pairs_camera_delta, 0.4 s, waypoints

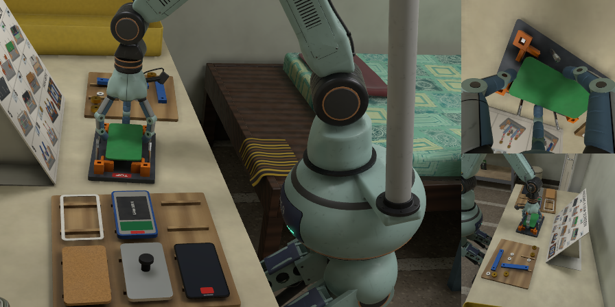R -236 -52 1708, -11 87 47, 8 48 -87, 82, tips 0 -46 146, 45 25 147, -43 25 147. Base. Camera 837, 11 -88 -47

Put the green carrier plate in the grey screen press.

position x=-1 y=+1 z=+2 rotation rx=-1.1 ry=-0.2 rz=+0.2 grip=-15 thumb thumb_x=+0 thumb_y=+4 thumb_z=+0 index index_x=-10 index_y=-3 index_z=-1 middle middle_x=+9 middle_y=-3 middle_z=-1
